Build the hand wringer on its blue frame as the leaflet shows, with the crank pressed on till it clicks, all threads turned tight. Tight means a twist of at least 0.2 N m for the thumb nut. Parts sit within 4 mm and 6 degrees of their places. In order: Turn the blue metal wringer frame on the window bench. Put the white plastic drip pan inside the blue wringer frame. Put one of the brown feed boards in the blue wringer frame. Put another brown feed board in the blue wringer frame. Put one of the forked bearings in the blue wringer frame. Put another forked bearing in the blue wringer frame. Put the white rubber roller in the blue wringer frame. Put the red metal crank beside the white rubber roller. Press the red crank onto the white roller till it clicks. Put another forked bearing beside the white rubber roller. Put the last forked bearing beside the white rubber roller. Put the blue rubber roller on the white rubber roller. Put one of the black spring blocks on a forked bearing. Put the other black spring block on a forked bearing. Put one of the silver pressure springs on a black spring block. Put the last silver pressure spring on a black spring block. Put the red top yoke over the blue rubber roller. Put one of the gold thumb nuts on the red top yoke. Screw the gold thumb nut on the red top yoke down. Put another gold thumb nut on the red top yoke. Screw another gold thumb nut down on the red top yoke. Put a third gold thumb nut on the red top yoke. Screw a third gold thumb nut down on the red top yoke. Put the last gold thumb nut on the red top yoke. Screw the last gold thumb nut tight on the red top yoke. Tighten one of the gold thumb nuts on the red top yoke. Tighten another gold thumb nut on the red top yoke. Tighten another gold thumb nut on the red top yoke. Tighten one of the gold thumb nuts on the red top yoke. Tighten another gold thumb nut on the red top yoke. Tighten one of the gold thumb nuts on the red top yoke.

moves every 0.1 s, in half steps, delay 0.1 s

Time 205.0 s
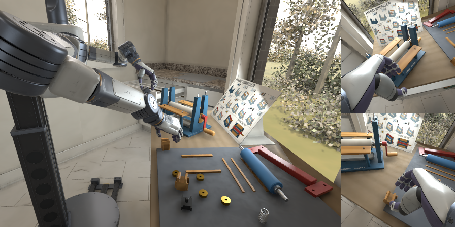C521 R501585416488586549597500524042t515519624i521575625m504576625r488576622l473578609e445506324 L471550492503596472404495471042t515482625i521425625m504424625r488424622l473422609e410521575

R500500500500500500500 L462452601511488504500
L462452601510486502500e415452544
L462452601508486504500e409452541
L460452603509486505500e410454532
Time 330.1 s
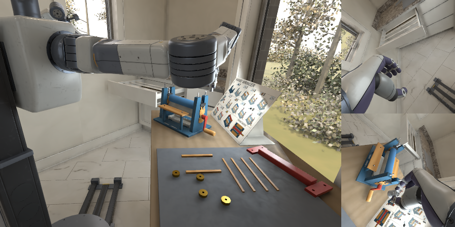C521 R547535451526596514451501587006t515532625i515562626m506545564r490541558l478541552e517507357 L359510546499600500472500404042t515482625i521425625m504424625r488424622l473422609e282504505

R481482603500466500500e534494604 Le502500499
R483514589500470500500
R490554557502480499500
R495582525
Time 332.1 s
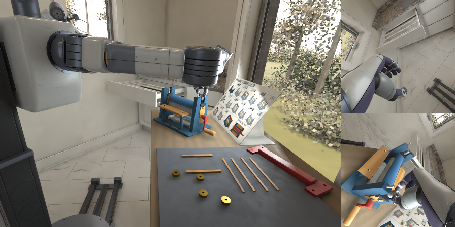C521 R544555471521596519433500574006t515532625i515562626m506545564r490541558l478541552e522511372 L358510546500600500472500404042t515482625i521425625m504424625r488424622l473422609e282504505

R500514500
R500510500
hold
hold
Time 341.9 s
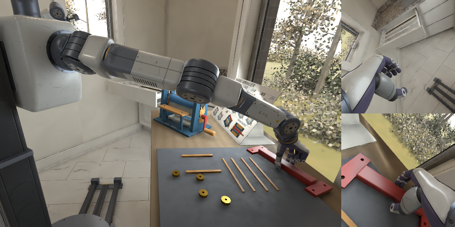C521 R616601396500600499592501539048t515515624i524578625m506578625r490540566l478539560e520521369 L358510546500600500472500404042t515482625i521425625m504424625r488424622l473422609e282503505

Rt500505500i500495500m500495500
hold
Rt500505500i500495500m500495500
Rt500504500i500495500m500495500
Rt500504500i500495500m500495500
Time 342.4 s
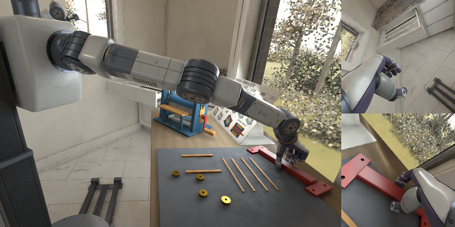C521 R616601396500600499592501539038t515520624i524573625m506573625r490540566l478539560e520521369 L358510546500600500472500404042t515482625i521425625m504424625r488424622l473422609e282503505

Rt500504500i500495500m500495500
Rt500504500i500495500m500495500
Rt500505499i500497499m500498499
Rt501519495i499492497m499492497r500500497l500500498
Rt503531489i498486495m499487494l501500497
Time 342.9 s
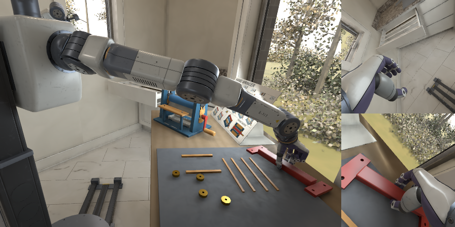C521 R616601396500600499592501539031t515523624i524568625m506569625r490540566l478539560e520521369 L358510546500600500472500404042t515482625i521425625m504424625r488424622l473422609e282503505

R500498500t503534487i498483495m499485494r500500497
R500486500t504534487i498483495m500484494r500500497l501501497
R500472500r500500497
R502456499i498482495r500500497l500500498
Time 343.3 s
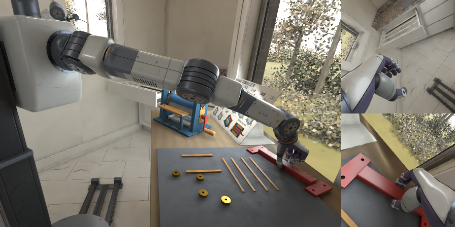C521 R616600396499600499592501539028t515525624i524568625m507568625r490540562l479540556e520520368 L359510546499600500472500404042t515482625i521425625m504424625r488424622l473422609e282503505

R500444497m499483493r500500497l500500498
R499444498
R498452501r500501497l500501498
R500472500
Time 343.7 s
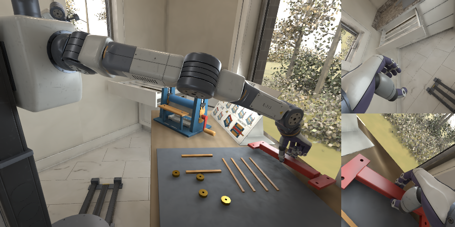C521 R616592395500600499592501539028t515525624i524568625m507568625r490540559l479540554e520516364 L359510546499600500472500404042t515482625i521425625m504424625r488424622l473422609e282503505

R500486500
Rr500501499l500501498
hold
hold
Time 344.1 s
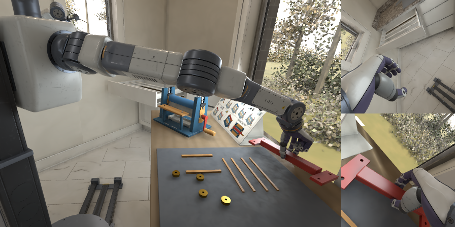C521 R616590396500600499592501539028t515525624i524568625m507568625r490541557l478541552e520515364 L359510546499600500472500404042t515482625i521425625m504424625r488424622l473422609e282503505

Rr499501499
hold
R497494503
hold
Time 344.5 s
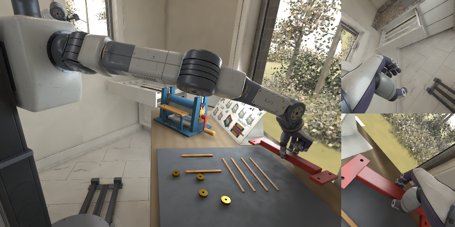C521 R616590396500600499592501539028t515525624i524568625m507568625r490542556l478542551e520515364 L359510546499600500472500404042t515482625i521425625m504424625r488424622l473422609e282503505

hold
hold
R499470498
R499444498
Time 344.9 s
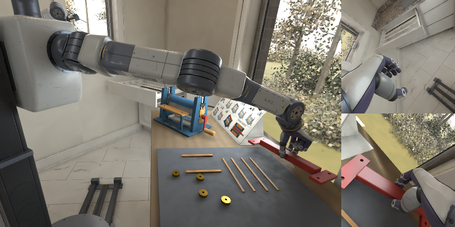C521 R616589396500600499592501539028t515525624i524568625m507568625r490542556l478542551e519515363 L359510546499600500472500404042t515482625i521425625m504424625r488424622l473422609e282503505

R500408500
R497388500
R495374504
R491374508500498500500
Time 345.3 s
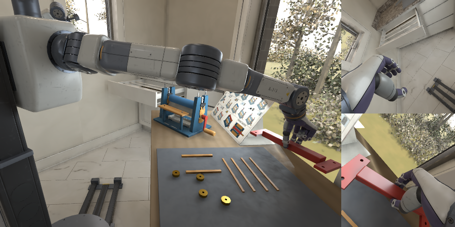C521 R616573396500600499592501539028t515525624i524568625m507568625r490542556l478542551e518510358 L359510546499600500472500404042t515482625i521425625m504424625r488424622l473422609e282503505

R479380522
R465390536500496500500
R446406554502494499500
R432428569502492499500
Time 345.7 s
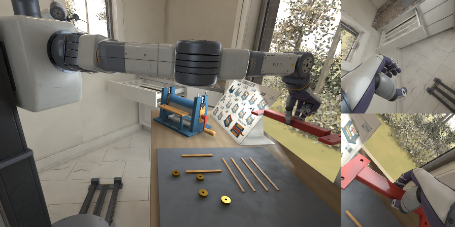C521 R611552400500600499591501541028t515525624i524568625m507568625r490542556l478542551e516507353 L359510546499600500472500404042t515482625i521425625m504424625r488424622l473422609e282503505

R423452579501492502500
R418470586501492502500
R416480587500492500500
R415484588500490500500
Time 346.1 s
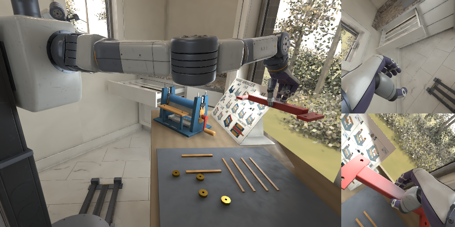C521 R597544415500600500589500545028t515525624i524568625m507568625r490542556l478542551e514506350 L359510546499600500472500404042t515482625i521425625m504424625r488424622l473422609e282503505

R413484590501490502500
R415484588501492502500
R415484588500492500500
R416482587500492500500
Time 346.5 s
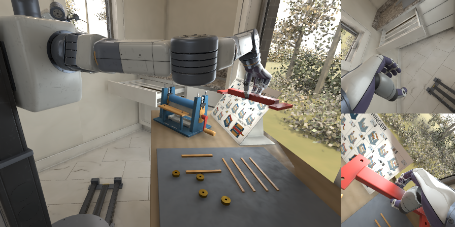C521 R581542432500600500587500550028t515525624i524568625m507568625r490542556l478542551e515506352 L359510546499600500472500404042t515482625i521425625m504424625r488424622l473422609e282503505

R416484587501490502500
R415484588501490502500
R415484588500490500500
R415484588500492500500e520502553 Le502500499
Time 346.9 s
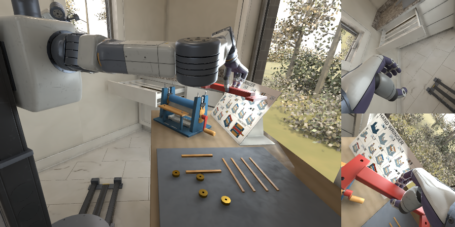C521 R566540449500600500583500555028t515525624i524568625m507568625r490542556l478542551e518508359 L359510546499600500472500404042t515482625i521425625m504424625r488424622l473422609e282503505

R416482587500492500500e520498559 Le502500499
R416482587500492500500e521498566
R416484587500492500500e520502572
R416484587501490502500e518502578
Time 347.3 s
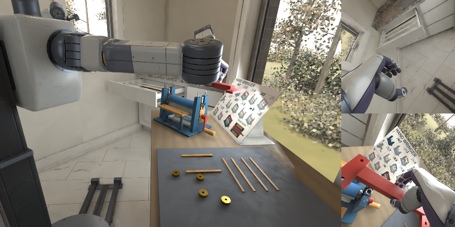C521 R550537465501600500580499559028t515525624i524568625m507568625r490542556l478542551e522508371 L359510546499600500472500404042t515482625i521425625m504424625r488424622l473422609e282503505

R415484588501490502500t505533487i497482494r500501500e515500584
R415484588500490500500e511500589
R415484588502492499500e507496593
R419488584502492499500e502496591
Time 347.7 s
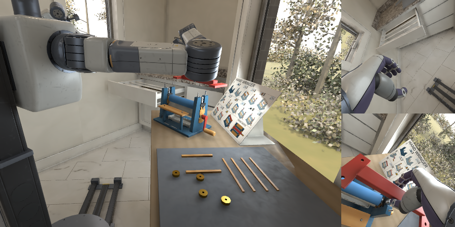C521 R534535482500600500577500564028t517525624i523568625m507568625r490543556l478542551e524508388 L359510546499600500472500404042t515482625i521425625m504424625r488424622l473422609e282504505

R434512567e499502571
R453538547500496500500e498508545
R475554523
R491546508
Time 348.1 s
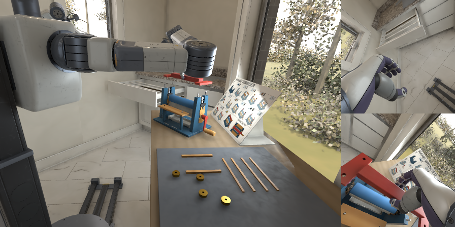C521 R523539494501600501574499567028t517525624i523568625m507568625r490543556l478542551e524509398 L358510546499600500472500404042t515482625i521425625m504424625r488424622l473422609e282504505

R499526498
Rt502533487
R499496498
hold
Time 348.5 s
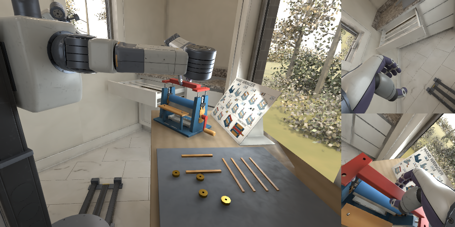C521 R522545494501600501574499567028t517525624i523568625m507568625r490543556l478542551e524510397 L359510546499600500472500404042t515482625i521425625m504424625r488424622l473422609e282504505

hold
hold
hold
hold
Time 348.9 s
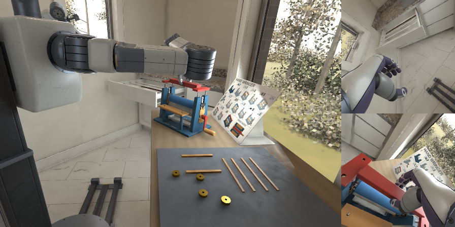C521 R523545495501600501574499567028t517525624i523568625m507568625r490543556l478542551e524510397 L359510546499600500472500404042t515482625i521425625m504424625r488424622l473422609e282504505

hold
Rt501533487i499482494
hold
hold
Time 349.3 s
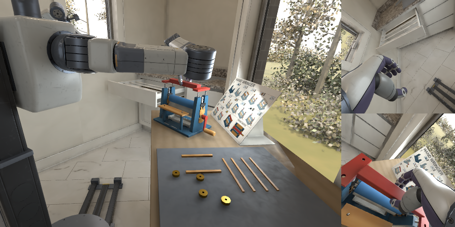C521 R523545495501600501574499567028t515525624i524568625m507568625r490543556l478542551e524510397 L359510546499600500472500404042t515482625i521425625m504424625r488424622l473422609e282504505

R500498500500494500500
R503502500500490500500
R503506500500490500500
R500506500
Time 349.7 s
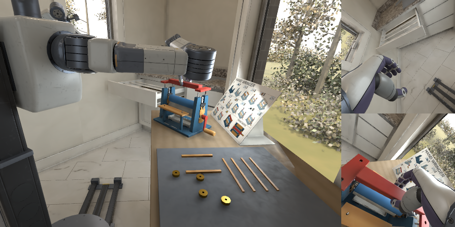C521 R523546495501600501571499570028t515525624i524567625m507568625r490543556l478542551e524511396 L359510546499600500472500404042t515482625i521425625m504424625r488424622l473422609e282504505

R500506500
R500502500
R497500500
hold
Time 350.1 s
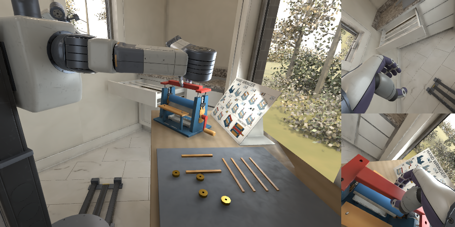C521 R523547495501600501571499571028t514525624i524567625m507568625r490543556l478542551e524511396 L359510546500600500472500404042t515482625i521425625m504424625r488424622l473422609e282504505

R496500498t504533488
R497500497
R499502496
R500502497
R502504499
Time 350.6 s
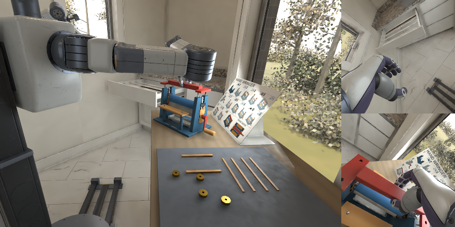C521 R523547495501600501570499571028t515525624i524568625m507568625r490543556l478542551e524511396 L358510546500600500472500404042t515482625i521425625m504424625r488424622l473422609e282504505

hold
R500504500
Rt505533487
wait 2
R500498500
R500492500
R500486500
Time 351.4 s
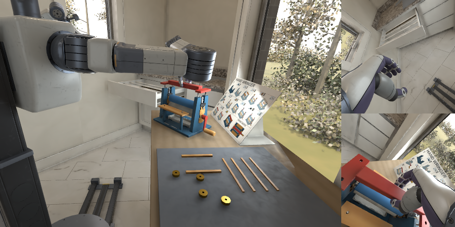C521 R523547494500600501570499571028t515525624i524568625m507568625r490543556l478542551e524511396 L358510546500600500472500404042t515482625i521425625m504424625r488424622l473422609e282504505

R500482500
R500482500
hold
hold
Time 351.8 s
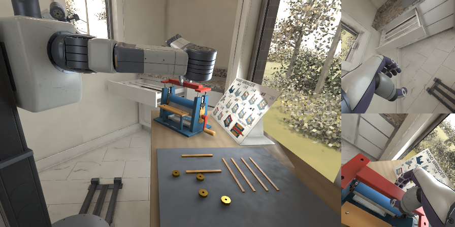C521 R523545494501600501571499571028t516525624i524568625m507568625r490543556l478542551e524511396 L359510546499600500472500404042t515482625i521425625m504424625r488424622l473422609e282504505

R498494501
hold
hold
hold
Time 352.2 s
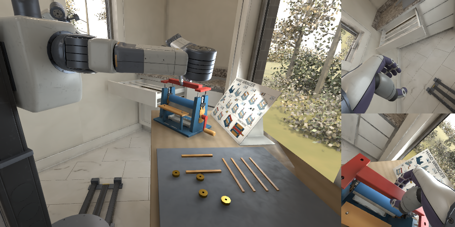C521 R523545495501600501571499571028t516525624i524568625m507568625r490543556l478542551e524511396 L359510546499600500472500404042t515482625i521425625m504424625r488424622l473422609e282504505

R499498498497506500500
R497500500497510500500
R497504500
R498504501499504498500
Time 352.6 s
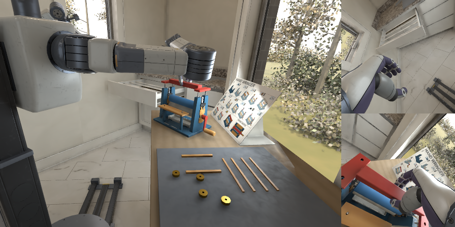C521 R523546495501600500573500568028t516525624i524568625m507568625r490543556l478542551e524511398 L359510546499600500472500404042t515482625i521425625m504424625r488424622l473422609e282504505

R500506500
R501502502
R500500500
R497498500
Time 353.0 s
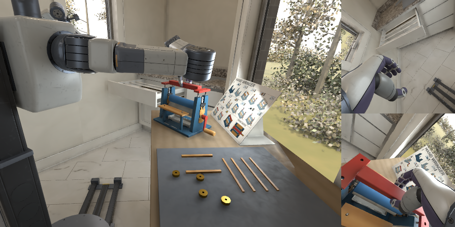C521 R523547495501600499574500567028t516525624i524568625m507568625r490543556l478542551e524511398 L359510546499600500472500404042t515482625i521425625m504424625r488424622l473422609e282504505

hold
R496496498
R497496497
R498496494
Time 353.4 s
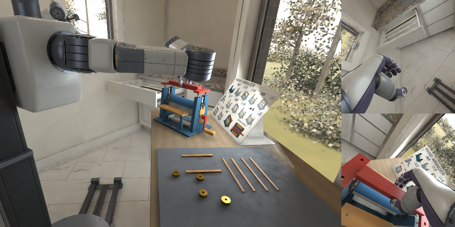C521 R523547495501600499574500567028t516525624i524568625m507568625r490543556l478542551e524512398 L359510546499600500472500404042t515482625i521425625m504424625r488424622l473422609e282504505

R501496494
hold
R502496499
R501496502
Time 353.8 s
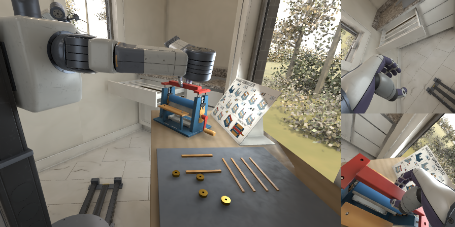C521 R523547494501600499574500567028t516525624i524568625m507568625r490543556l478542551e524512398 L359510546499600500472500404042t515482625i521425625m504424625r488424622l473422609e282504505

hold
R500496503
R498498501
R497498500
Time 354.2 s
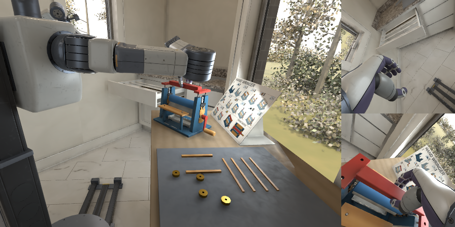C521 R523548495501600499574500567028t516525624i525568625m507568625r490543556l478542551e524512398 L359510546499600500472500404042t515482625i521425625m504424625r488424622l473422609e282504505

hold
hold
hold
R499506498
R499516498
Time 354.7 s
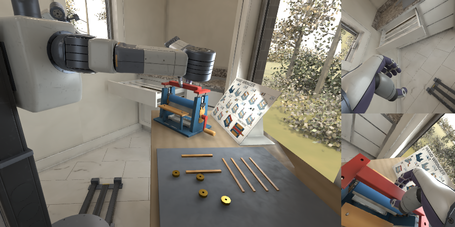C521 R523548495501600499574500567028t516525624i524568625m507568625r490543556l478542551e524512398 L359510546499600500472500404042t515482625i521425625m504424625r488424622l473422609e282504505

R499522498
R499518498
R499510498
hold
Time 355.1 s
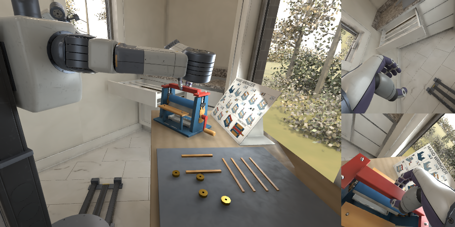C521 R523552495501600499574500567028t516525624i525568625m507568625r490543556l478542551e524513397 L359510546499600500472500404042t515482625i521425625m504424625r488424622l473422609e282504505

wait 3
R498498501t502518496i498491498m499491497
Rt501500500i500499500m500499500
Rt500498500i500502500m500502500
Rt500497500i500504500m500504500
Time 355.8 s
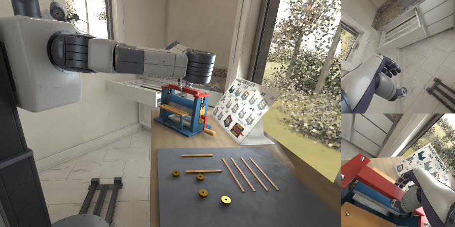C521 R523553495501600499574500567031t516523625i524568626m507569626r490543556l478542551e524514397 L359510546499600500472500404042t515482625i521425625m504424625r488424622l473422609e282504505

Rt500491499i500510499m500510499r500499502l500499501
Rt500491500i500510500m500510500r500500504l501497503
Rt499494500i500506500m500506500r500499504l501498505
Rt499499500
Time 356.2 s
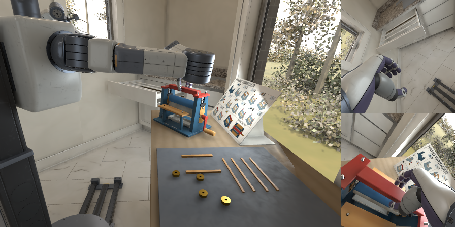C521 R523552495501600499574500567049t516514624i524579625m507579625r490542559l478539553e524513398 L358510546500600500472500404042t515482625i521425625m504424625r488424622l473422609e282504505

Rm499499500r500497504l500500502
Rt500501500r500498504l500500502
R500494500r500499505
R500482500i499499500r500500502l501500502
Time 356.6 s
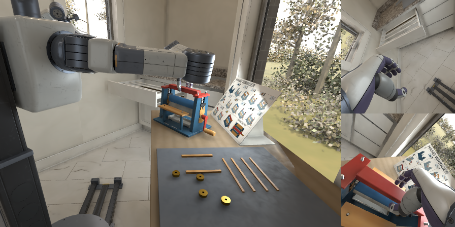C521 R523552495501600499574500567049t515515624i524579625m506578625r490540564l478539557e524513398 L358510546500600500472500404042t515482625i521425625m504424625r488424622l473422609e282504505

R500464500r500500502
R500450500l500500502
R502446499l500500502e501476502
R500452500
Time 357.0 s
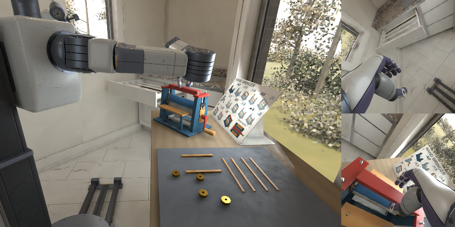C521 R523546495501600499574500567048t515515624i523578625m506578625r490540566l478539559e524511398 L358510546500600500472500404042t515482625i521425625m504424625r488424622l473422609e282504505

R500468500
R500484500
R500496500
hold
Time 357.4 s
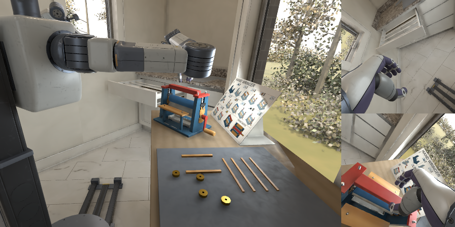C521 R523540495501600499574500567048t515515624i523578625m506578625r490540566l478539560e524509399 L358510546500600500472500404042t515482625i521425625m504424625r488424622l473422609e282504505

hold
hold
hold
R501502502
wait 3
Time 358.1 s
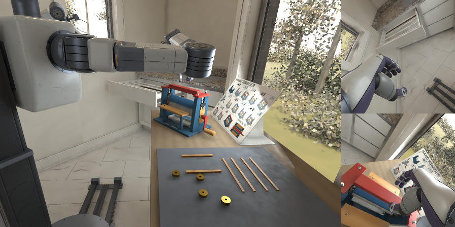C521 R523540495501600499574500567048t515515624i523578625m506578625r490540566l478539560e524509399 L358510546500600500472500404042t515482625i521425625m504424625r488424622l473422609e282504505

R500468490501496502500t500505500i500495500m500495500
R497444474501490502500
R494450443500478500500t500501500i500499500m500499500
R490490412500468500500t500509499i500496499m500496499r500501499l500500499
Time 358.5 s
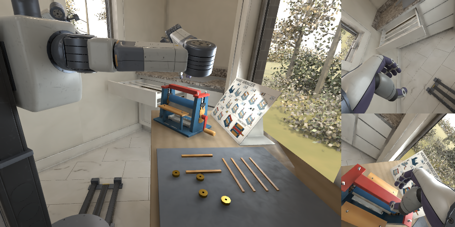C521 R522533491501600499569500572040t515519624i523574625m506574625r490540566l478539560e524507394 L358510546500600500472500404042t515482625i521425625m504424625r488424622l473422609e282504505

R491526394500460500500t500502500i500499500m500499500l501500500
R491546388501460502500t501511498i500494499m500494499r500500498l501500499
R491556391500460500500t500497501i500501501m500501501r500500501l500500501
R489560392500460500500r500500501
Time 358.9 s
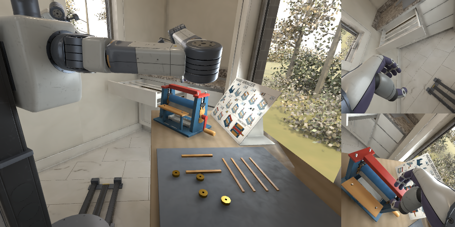C521 R521540470501600500549499587030t516526623i523570625m506571625r490540565l479539559e521508368 L359510546500600500472500404042t515482625i521425625m504424625r488424622l473422609e282504505

R488558394500458500500
R489558392500458503500t500498500i500501500
R491558391500460503500e433478384
R492558393501460502500e429480398
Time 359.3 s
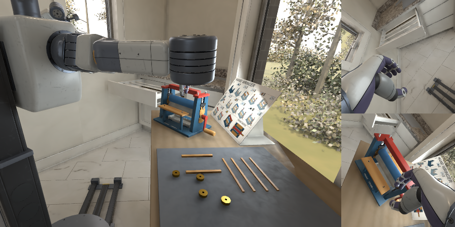C521 R518551450501600500524500597038t515520625i523573626m506573626r490540566l478539560e510505344 L358510546500600500472500404042t515482625i521425625m504424625r488424622l473422609e282504505

R489556395500460500500e429484411
R491558394500458500500
R491558394500458500500
R492558393500458500500
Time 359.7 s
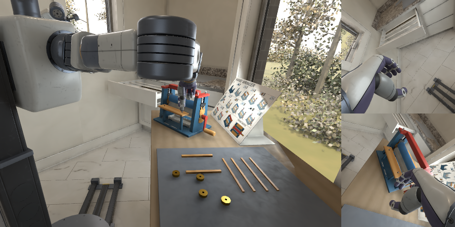C521 R516562430500600501497499600038t515520624i523573626m506573626r490540566l478539560e497501328 L358510546500600500472500404042t515482625i521425625m504424625r488424622l473422609e282504505

R491558394500460500500
R491558394500458500500e446516459
R491558394500458500500
R491558394500458500500
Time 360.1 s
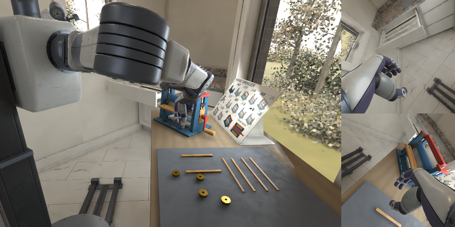C521 R514573410500600501471499596038t515520624i523573626m506573626r490540566l478539560e486503319 L358510546500600500472500404042t515482625i521425625m504424625r488424622l473422609e282504505

R491558394497458500500
R491558394497458500500
R490556397499460498500
R493552403500464500500
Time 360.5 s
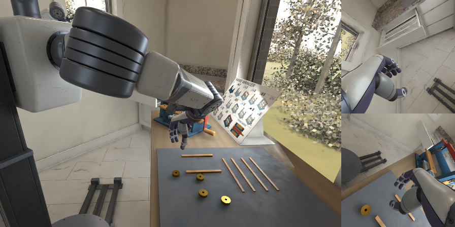C521 R512584390500600501447499585038t515520624i523573626m506573626r490540566l478539560e479505315 L358510546500600500472500404042t515482625i521425625m504424625r488424622l473422609e282504505

R495540424500470500500
R497528449498480501500
R498516473497488500500
hold
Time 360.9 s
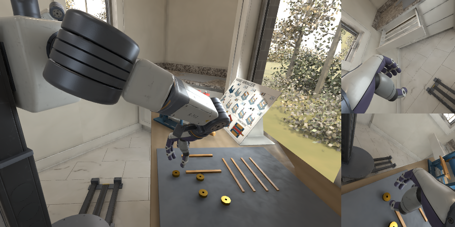C521 R511590378499600500435499576038t515520624i523573626m506573626r490540566l478539560e477506314 L358510546500600500472500404042t515482625i521425625m504424625r488424622l473422609e282504505

hold
R498498501500500500500
hold
R500508500
R501524502500496500500
